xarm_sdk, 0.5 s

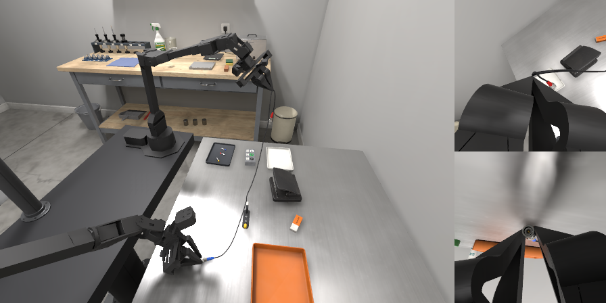R 432 -43 867, 71 8 -70, -38 88 -28, 13. L 564 438 1185, 69 -1 -72, -52 -70 -49, 0. Camera 576 -293 1478, -18 76 -63, 98 22 -1
right.set_servo_cartesian([432.0, -43.2, 867.1, -158.0, 41.1, -141.8])
right.set_gripper_position(161)
left.set_servo_cartesian([563.8, 438.4, 1184.6, -145.7, -29.5, -54.8])
left.set_gripper_position(0)

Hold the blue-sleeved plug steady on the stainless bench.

right.set_servo_cartesian([432.4, -42.2, 867.1, -157.6, 40.7, -148.0])
right.set_gripper_position(32)
left.set_servo_cartesian([607.2, 396.2, 1276.1, -134.5, -31.6, -67.8])
